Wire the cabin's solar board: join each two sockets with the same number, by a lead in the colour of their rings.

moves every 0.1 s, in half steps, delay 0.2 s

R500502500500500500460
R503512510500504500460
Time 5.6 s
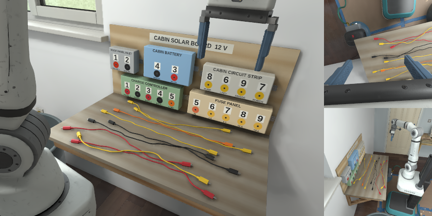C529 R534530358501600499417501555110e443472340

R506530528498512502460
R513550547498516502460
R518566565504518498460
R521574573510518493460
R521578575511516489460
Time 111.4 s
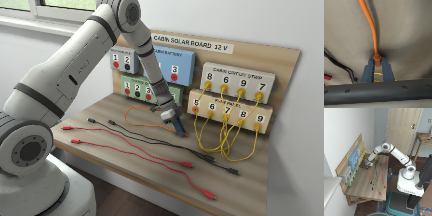C529 R529634442551582475543500590014e470514407

R485470509512476525500
R491466509510472523500
R498464506507468522500
R506462504505466518500
R520460503503464514500
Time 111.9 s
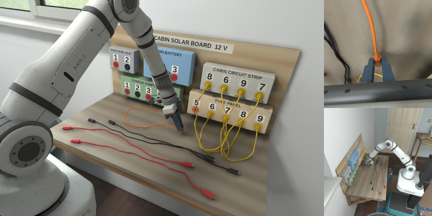C529 R526628444539591489527500596014e469505400

R528462504501462510500
R529470508500462506500
R525480510500462504500
R521488515500462502500
R519494517500460500500
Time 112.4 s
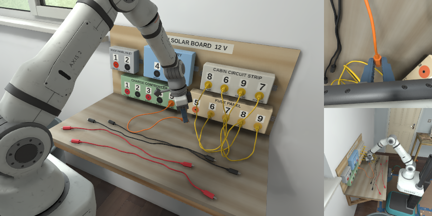C529 R531618445530596502494500600014e471499391

R515502519500460500500
R514506523500462500500
R512508525500462500500
R510510525502460498500
R510512525502460498500
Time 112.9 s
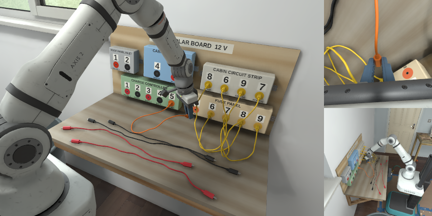C529 R535616450526596512459500591014e474500390

R510514525504462496500
R510514527506462494500
R508514528507464492500
R508514528511466489500
R508512528515468489500
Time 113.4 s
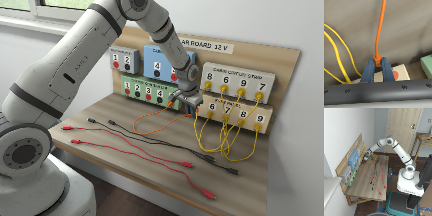C529 R538620458523594524427500569014e478505392

R510508523519472489500
R509504521519476487500
R507502520517480489500
R505502518517484491500
R507500512514490493500
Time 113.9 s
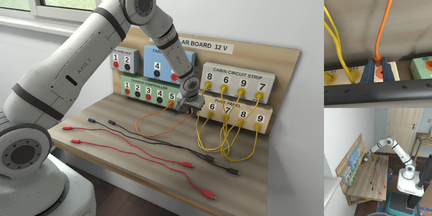C529 R540622464523587542413499549014e480506392

hold
R500500500502498498500
hold
hold
R500502504
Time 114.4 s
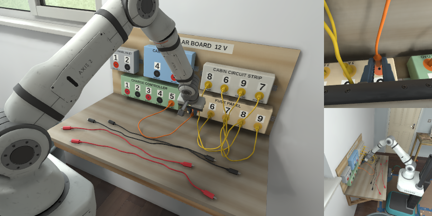C529 R541622467524582552409500542014e482507391

R505500514500498500500
R510500523
R512502525500498500500
R509502521
R509500521
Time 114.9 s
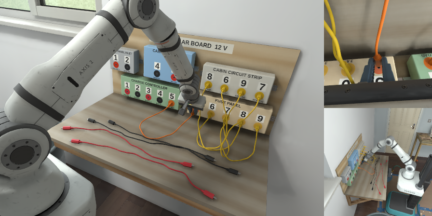C529 R542621470524582552409500541014e482508392

R514500529
R516502533
R516502535
R516502533
R514502529
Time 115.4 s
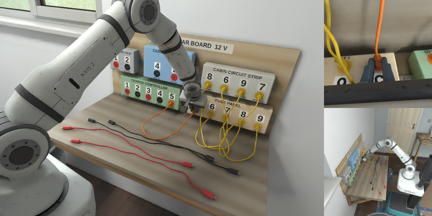C529 R544621473523583551409500541015e483511394

R507502514
R500502500
R498500498
R498500498
hold
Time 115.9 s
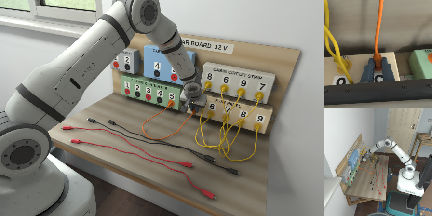C529 R544621474523582552409500541014e483511394

hold
R498500498500498500510
R498500498500498500509
hold
hold
hold
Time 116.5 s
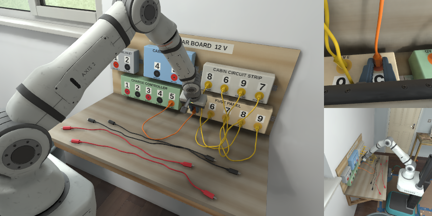C529 R544621473523582552409500541022e483511394

hold
R498496498498496500500
R496484496498488500500
R485468489498482502500
R465452480498478502500
R448440469498476500500
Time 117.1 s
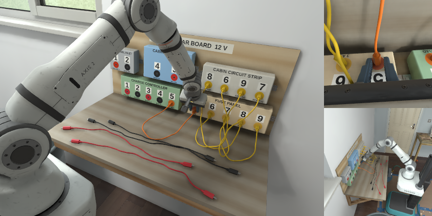C529 R543620473521582553407500537023e483510393

R445432461498476500500
R449432455498476500500
R447432453498476500500
R439438456498476502500
R433446458498476502500
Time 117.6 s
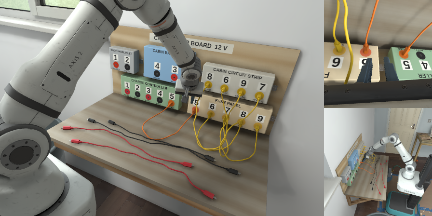C529 R532604464510583555401500517023e475496383

R429458462496476500500
R426468465496476500500
R426478469498476502500
R428488471498476502500
R428496473498476500500
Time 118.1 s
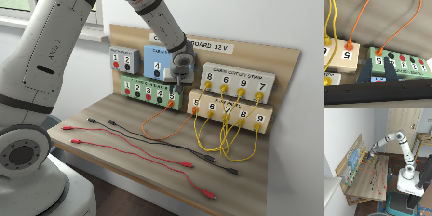C529 R514590453498585553400500495023e463484371

R428500475498476500500
R428504475498476500500
R430510476498476500500
R430514476498476500500
R428518477498476500500
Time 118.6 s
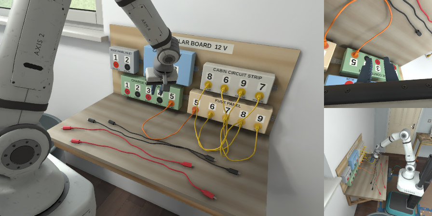C529 R495589445486585550404500473023e454479365

R430520478498476500500
R430522478498476500500
R432524478498476498500
R433526480498478498500
R433528480498478500500
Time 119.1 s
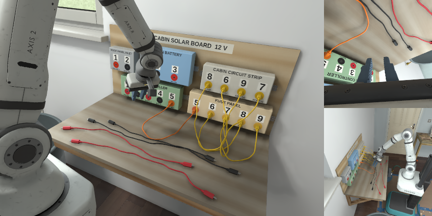C529 R476593439476586544412500452023e449477363

R433528480498476500500
R435528480498476498500
R435530480498476498500
R437532480498476500500
R437532480498476500500
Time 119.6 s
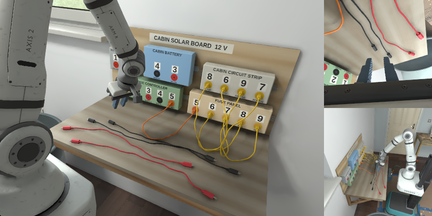C529 R458600433469587537424500435023e445476364

R439532482498478498500
R441532482498478498500
R443532484498476500500
R445534483498476498500
R447534483500476498500
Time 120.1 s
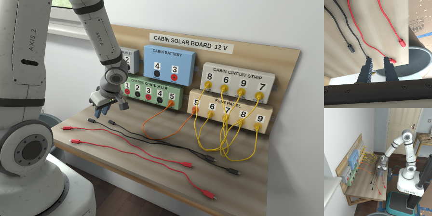C529 R441608427463589528440500420023e442477369

R449534483500476498500
R455534485498478498500
R457534487498478498500
R461534488500476500500
R467532490500476500500
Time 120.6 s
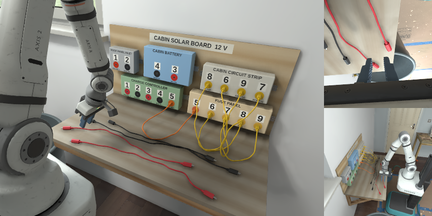C529 R428617423459590518459500409023e440480377

R475530492500476498500
R480528493500478498500
R484522495500480498500
R490516497500482498500
R496508496500486500500
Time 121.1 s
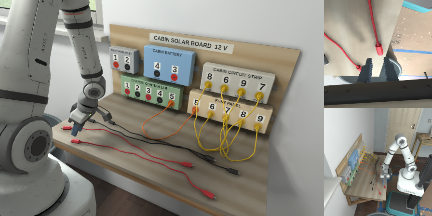C529 R420625420458590509480500402023e438485387

R498504498
R500502500
hold
hold
R500518500
R498536500500502498500
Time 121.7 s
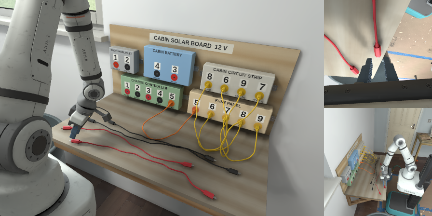C529 R418627420457590504490500401023e438486390

R496540500
R498532500500500500500
R500520498
hold
R500502500
